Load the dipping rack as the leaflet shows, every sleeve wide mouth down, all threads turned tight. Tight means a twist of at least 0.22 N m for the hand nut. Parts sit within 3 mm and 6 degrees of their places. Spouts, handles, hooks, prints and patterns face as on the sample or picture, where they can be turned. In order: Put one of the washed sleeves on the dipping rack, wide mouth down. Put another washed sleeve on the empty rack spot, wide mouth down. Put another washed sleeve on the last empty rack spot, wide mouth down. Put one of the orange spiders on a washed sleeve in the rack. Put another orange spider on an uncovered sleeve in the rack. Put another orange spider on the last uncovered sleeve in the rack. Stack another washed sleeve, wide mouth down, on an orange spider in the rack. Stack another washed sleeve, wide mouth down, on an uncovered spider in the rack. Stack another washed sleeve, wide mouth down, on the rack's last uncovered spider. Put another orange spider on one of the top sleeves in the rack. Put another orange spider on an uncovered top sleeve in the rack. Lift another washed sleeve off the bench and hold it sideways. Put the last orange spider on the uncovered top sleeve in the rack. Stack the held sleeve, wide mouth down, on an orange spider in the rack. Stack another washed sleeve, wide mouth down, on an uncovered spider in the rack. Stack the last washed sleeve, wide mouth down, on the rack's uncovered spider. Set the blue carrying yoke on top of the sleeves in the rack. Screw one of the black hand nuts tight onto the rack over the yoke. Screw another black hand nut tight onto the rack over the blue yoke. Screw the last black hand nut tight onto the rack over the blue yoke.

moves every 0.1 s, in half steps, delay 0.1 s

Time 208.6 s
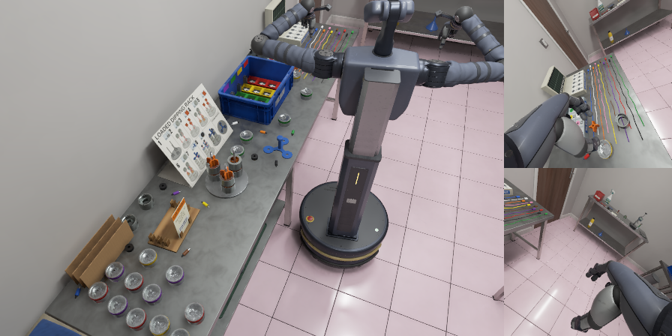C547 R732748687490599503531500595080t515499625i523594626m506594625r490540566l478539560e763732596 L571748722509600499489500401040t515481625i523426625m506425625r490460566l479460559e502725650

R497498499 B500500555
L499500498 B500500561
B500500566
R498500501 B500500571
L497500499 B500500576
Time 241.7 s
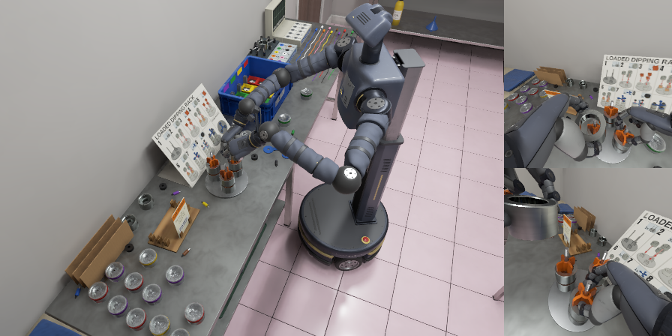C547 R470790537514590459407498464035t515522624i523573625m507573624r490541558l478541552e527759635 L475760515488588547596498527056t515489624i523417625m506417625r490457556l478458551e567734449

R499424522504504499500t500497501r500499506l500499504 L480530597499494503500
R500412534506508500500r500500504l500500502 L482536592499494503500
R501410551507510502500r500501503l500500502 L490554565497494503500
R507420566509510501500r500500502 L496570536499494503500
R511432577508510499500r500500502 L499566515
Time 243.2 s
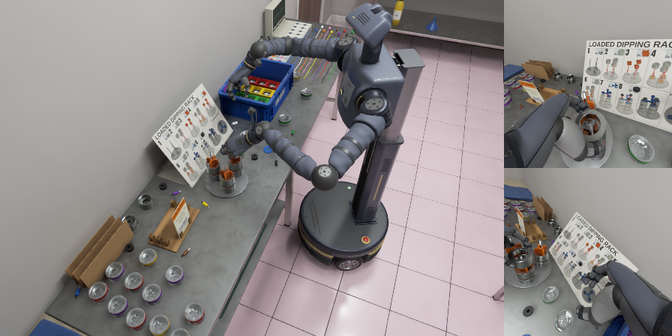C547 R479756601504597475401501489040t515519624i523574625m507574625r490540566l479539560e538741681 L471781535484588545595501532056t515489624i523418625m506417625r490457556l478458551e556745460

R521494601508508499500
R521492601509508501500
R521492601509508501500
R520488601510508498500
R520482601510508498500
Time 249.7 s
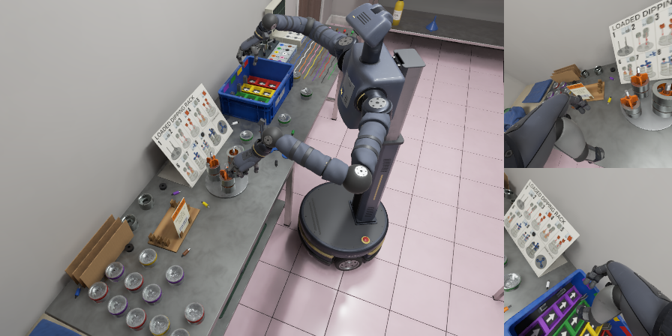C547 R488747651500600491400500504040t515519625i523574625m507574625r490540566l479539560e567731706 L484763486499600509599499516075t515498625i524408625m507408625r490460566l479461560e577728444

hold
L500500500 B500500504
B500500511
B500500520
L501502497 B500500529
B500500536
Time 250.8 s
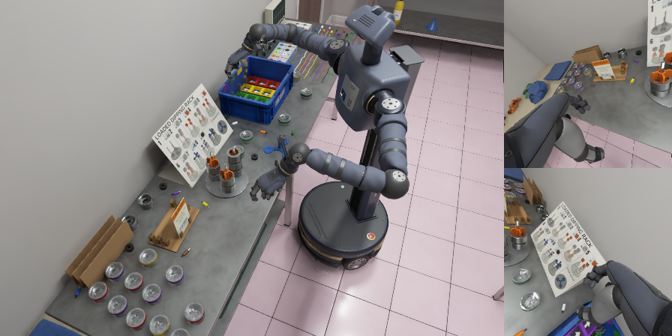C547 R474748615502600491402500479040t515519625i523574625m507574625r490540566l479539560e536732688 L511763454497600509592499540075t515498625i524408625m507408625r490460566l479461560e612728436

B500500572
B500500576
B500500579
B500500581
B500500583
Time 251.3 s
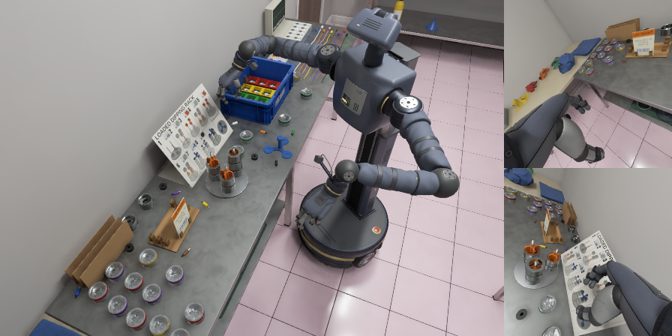C547 R469747576505600492411500455040t515519625i523574625m507574625r490540566l479539560e514732665 L546763429495600508578499563075t515498625i524408625m507408625r490460566l479461560e643728437

B500500584
B500500584
B500500583
B500500581
B500500579
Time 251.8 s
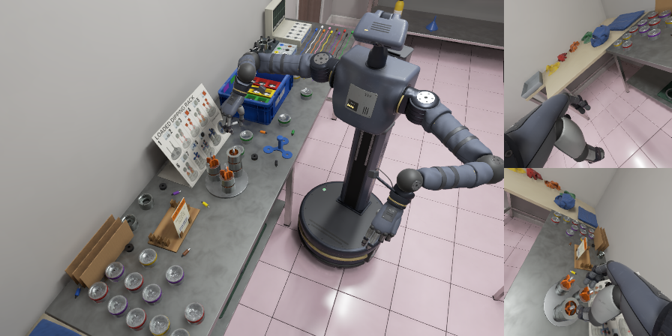C547 R479747524507600494431500427040t515519625i523574625m507574625r490540566l479539560e489732619 L600763412492600506552499585075t515498625i524408625m507408625r490460566l479461560e693728454

B500500576
B500500572
B500500567
B500500561
B500500555
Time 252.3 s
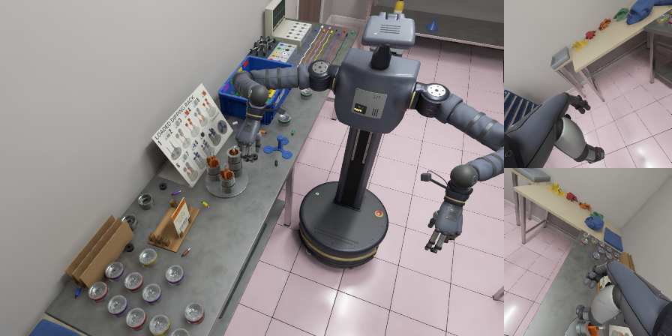C547 R498747488508600496453500412040t515519625i523574625m507574625r490540566l479539560e483732582 L644763411491600503528499596075t515498625i524408625m507408625r490460566l479461560e723728477

B500500549
R499500503 B500500542
L498500501 B500500535
B500500527
R498500501 B500500519
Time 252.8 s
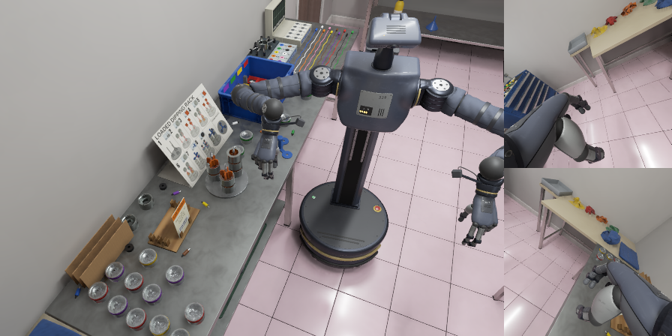C547 R511747471509600497465500406040t515519625i523574625m507574625r490540566l479539560e483732564 L667763416491600502514499599075t515498625i524408625m507408625r490460566l479461560e735728490

L498498501 B500500510
R497500503 L496498499500502500500 B502500502
B509500493
B520500483
B532499473
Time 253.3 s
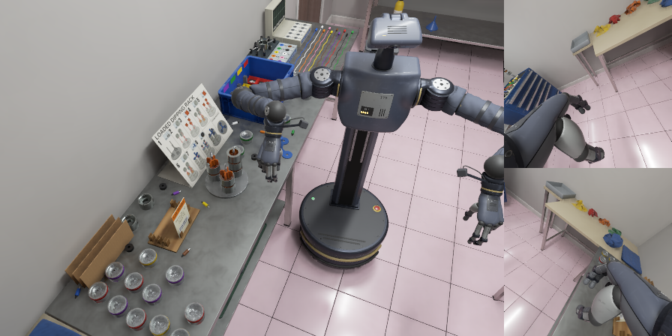C547 R512747469509600497467500406040t515519625i523574625m507574625r490540566l479539560e483731559 L669763415490600501514500599075t515498625i524408625m507408625r490460566l479461560e737728492

R495506491 L495506491 B543499465
B552498459
B559498454
L497500499 B564497450
L497500499 B566497449
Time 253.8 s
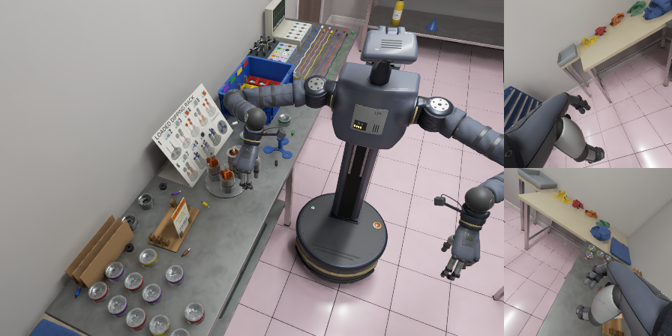C547 R490747460508600496453500411040t515519625i523574625m507574625r490540566l479539560e475731555 L637763384491600503528499596075t515498625i524408625m507408625r490460566l479461560e718729455

B565497449
B562497452
B557498456
B550498462
B541498468
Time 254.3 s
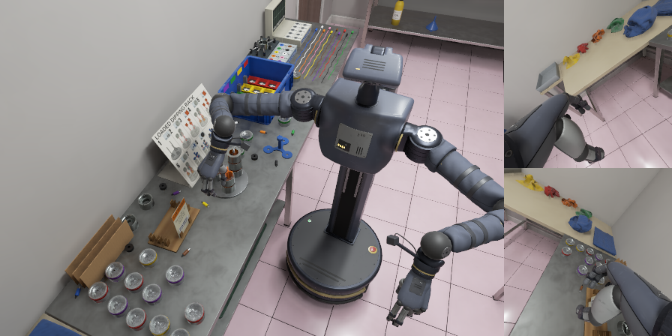C547 R460748454508600495438501421040t515519625i523574625m507574625r490540566l479539560e463731551 L591764353492600505545499589075t515498625i524408625m507408625r490460566l479461560e683729407

B531499475
L506496504 B519499487
R505496502
hold
hold
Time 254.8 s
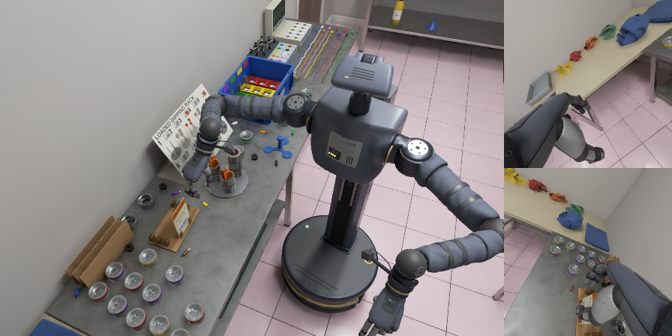C547 R449748453508600494434501425040t515519625i523574625m507574625r490540566l479539560e457732549 L574764344492600506550499586075t515498625i524408625m507408625r490460566l479461560e666729389

hold
hold
hold
hold
hold
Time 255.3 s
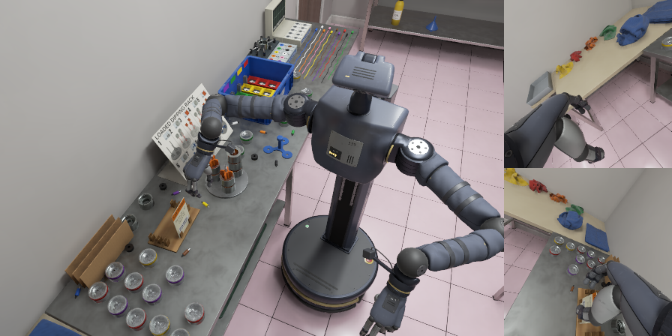C547 R450748453507600494433500425040t515519625i523574625m507574625r490540566l479539560e458732549 L574763344492600505550499586075t515498625i524408625m507408625r490460566l479461560e666729390

R483516512503502501500t500495500i500506501m500505501 B500500500
R459538523504506505500t500486500i500514501m500514501
R438554535506510506500t500481500i500519500m500519500
R428560541507510508500
R423562545507510508500
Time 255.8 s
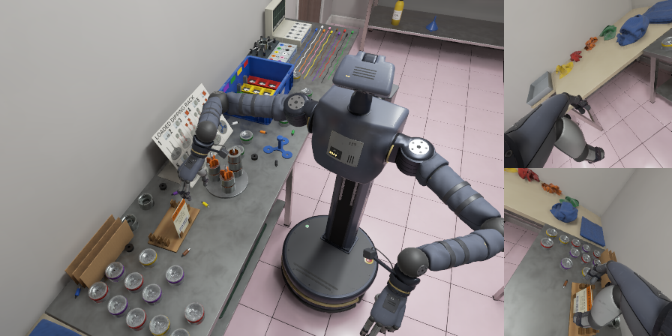C547 R438758460503600498429501429075t515502625i523592626m507592625r490540566l479539560e460732556 L574763345492600505550499586075t515498625i524408625m507408625r490460566l479461560e666729390

R421560546507510508500
R419558546509510507500
R417558547509510507500
R415556548507510508500
R415554548506510506500
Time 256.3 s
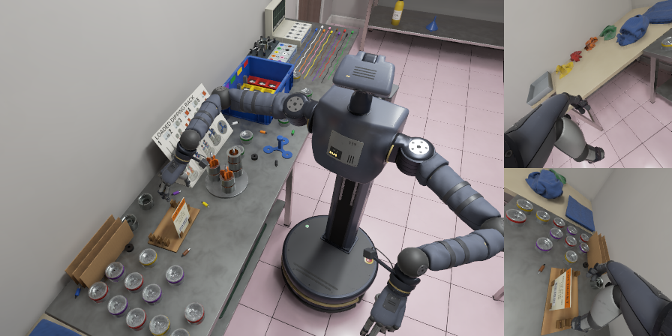C547 R415774473497600506423501436080t515499624i523594625m507594625r490540566l479539560e462732562 L574763345492600505550499586075t515498625i524408625m507408625r490460566l479461560e666729390

R415552548506510506500
R414550546507512508500
R414550546509512507500
R414552546509512507500
R414554546509512507500e493516475
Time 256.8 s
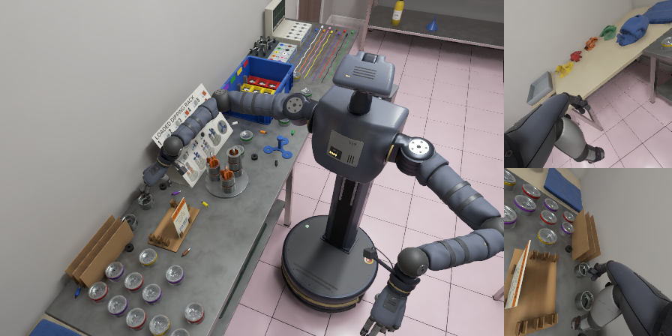C547 R392788486492599514417501445080t515499624i523594625m507594625r490540566l479539560e461736560 L574763345492600505550499586075t515498625i524408625m507408625r490460566l479461560e666729390

R418556542510512509500
R422560539512514510500
R433568533513516508500
R460562519511514507500
R485552505506508506500
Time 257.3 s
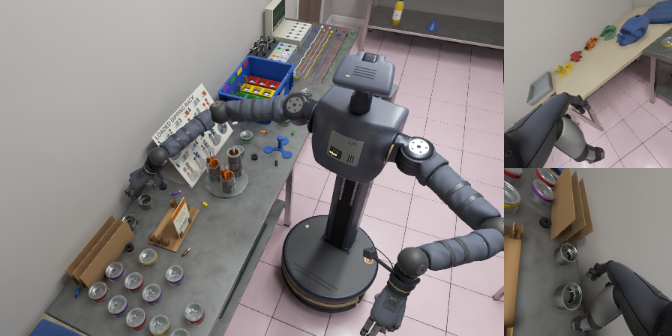C547 R374803496489596524411501455080t515499624i523594625m507594625r490540566l479539560e460742551 L574763345492600505550499586075t515498625i524408625m507408625r490460566l479461560e666728390

R497528499
R502508499501502502500
hold
hold
hold
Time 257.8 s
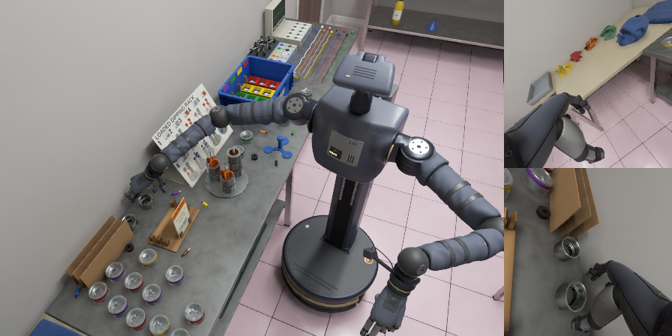C547 R373808497487596527409500458080t515499624i523594625m507594625r490540566l479539560e460745547 L574763345492600505550499586075t515498625i524408625m507408625r490460566l479461560e666728390

hold
hold
R499500498
hold
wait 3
R500518500
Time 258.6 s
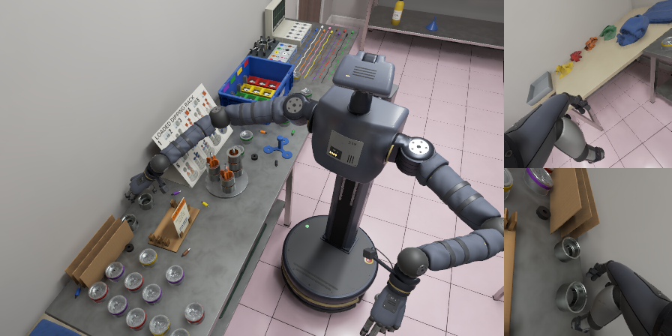C547 R373808496487596527409500458080t515499624i523594625m507594625r490540566l479539560e459745547 L574763345492600505550499586075t515498625i524408625m507408625r490460566l479461560e666728390

R500536500t500504500i500496500m500496500
R500544500i500498500m500497500
R500542500t501515501i500493501m500493500r500500498l500501498
R500534500t500503500i500498500m500498500r499500500l500501500
R501526502t500510500i500493500m500494500r500500498l500500499
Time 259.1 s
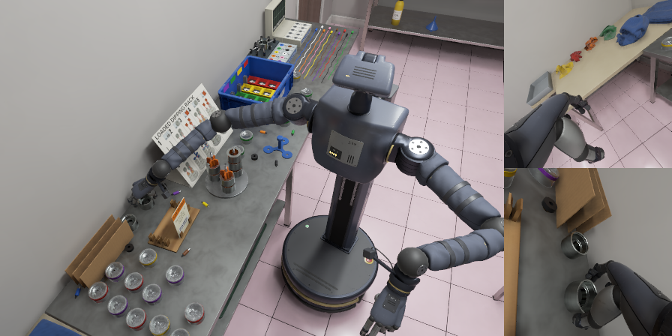C547 R373817496488596527409500458066t515508625i523589626m507589625r490540565l479539559e460749544 L574763345492600505550499586075t515498625i524408625m507408625r490460566l479461560e666728390

R500514500t500494499i500502499m500502500r500500501l500500501
hold
Rt500493499l500500501
Rt500504500i500495500m500495500
Rt500513500i500486500m500488500
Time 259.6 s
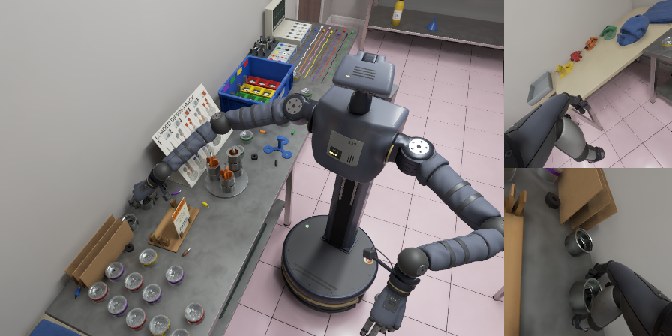C547 R373820496487596527409500458070t515504624i523589625m507589625r490540566l478539559e460750543 L574763345492600505550499586075t515498625i524408625m507408625r490460566l479461560e666728390

Rt500513500m500488500
Rt500503500i500499500m500499500
Rt501515499i500496500m499496499r500500498l501500498
Rt502528496i499490499m499490497r500500497
Rt502533494i499486499m500486497l501500497
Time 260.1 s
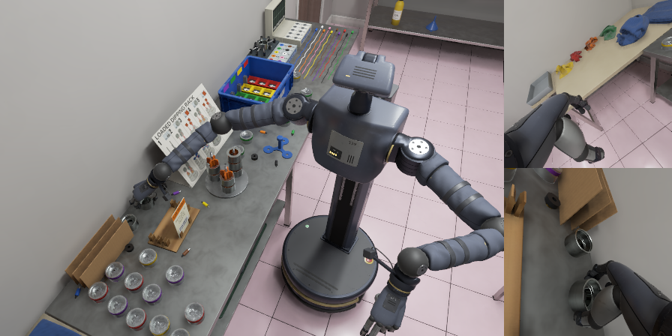C547 R373820496487596527409500458057t515510624i524582625m506583625r490540565l479539558e460750543 L574763345492600505550499586075t515498625i524408625m507408625r490460566l479461560e666728390

Rt501530494i499485498m500486497r500500497
Rt501533493i499482497m500483496r500500497l500500498
Rr500500497l500500498
Ri498482498r500500497l500500498
R500494500 L498498501t500502500i500497500m500498500
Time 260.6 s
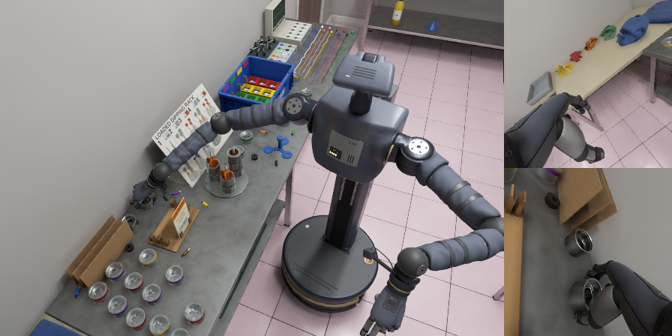C547 R373820496487596527409500458056t515511625i524581625m506583625r490540560l479539555e460750543 L574763345492600505550499586075t515498625i524408625m507408625r490460566l479461560e666728390

R500470500t503533493i498483498r500501497l500501498 L484494508508496504500
R502442499497500499500 L466486517517492507500
R506418494487502494500 L451480524524488508500
R517408483474502488500r499501499l500501498e496458536 L441476530529486511500
R532408470467502486500 L437474531532486512500
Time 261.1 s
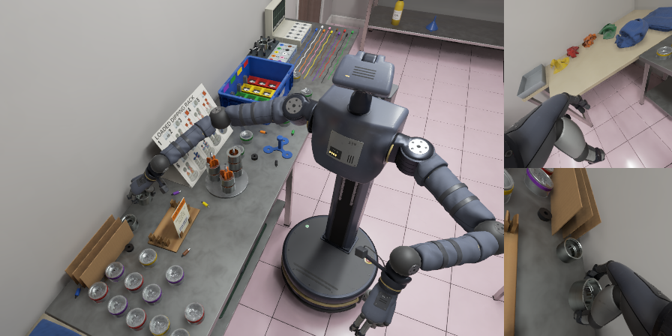C547 R374808495491597520409500458056t516511625i524582625m506583625r490541557l479540552e460746547 L566760349486597518545490589080t515500625i524406625m507406625r490460566l479461560e660728387

R546414456467504484500 L435476532532486512500
R554422444469502484500r500501499 L435478532532486512500
R559428439469502486500 L434476530532484512500
R564434436469502486500 L436476529532484512500
R567438438471502485500 L437476531532484512500e452494492
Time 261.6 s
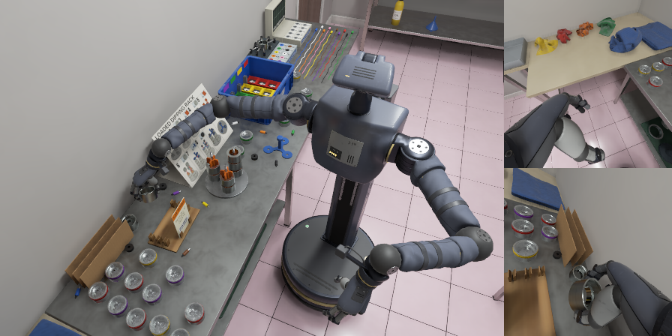C547 R388787480504600491408500460056t516511625i524582625m506583625r490542556l478541551e460738555 L547753358472586543535467588080t515500625i524406625m507406625r490460566l479461560e645728382

R567440438471500485500 L436476534532486512500
R567440438472500487500 L436476534530486513500
R569444437474502486500 L436478534530484513500
R572446436473500484500e498488501 L436480534532484512500
R573446438471500485500e501494502 L436480534532486512500
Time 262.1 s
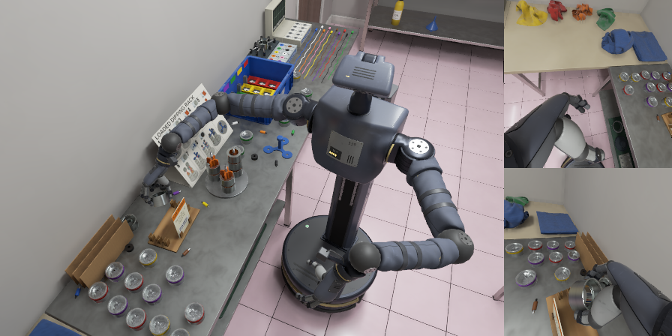C547 R406772462516593466408502461056t515511625i524581625m506583625r490542556l478541551e461736558 L528746368456566561528446579080t515500625i524406625m507406625r490460566l479461560e632728381

R572446440472500487500e499498498 L436478534532486512500
R574450439474500486500e498500494 L436478534532484512500
R574450439473500484500 L436478534532484512500
R573448438471500485500 L436476534533484514500
R574450439471500485500 L436478536532484512500
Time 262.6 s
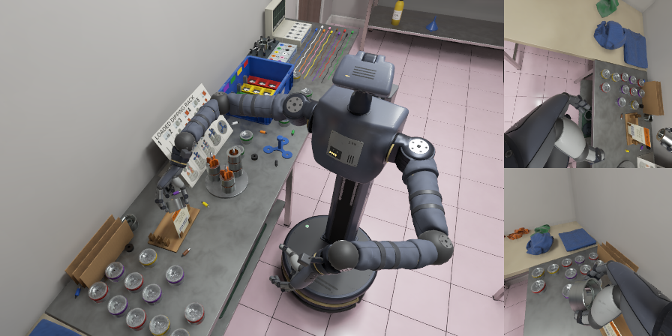C547 R426758445528578444408504461056t515511625i524581625m506583625r490542556l478541551e461736557 L510739378441540570525427563080t515500625i524406625m507406625r490460566l479461560e619730381

R575450441471500485500 L434480536532484512500
R576450441470500483500 L434478536532486512500
R576450441470500483500 L434478536532486512500e462510512
R576450441470500483500 L434478536530484513500e466510512
R577450442468500482500 L436480536530484513500e462514514
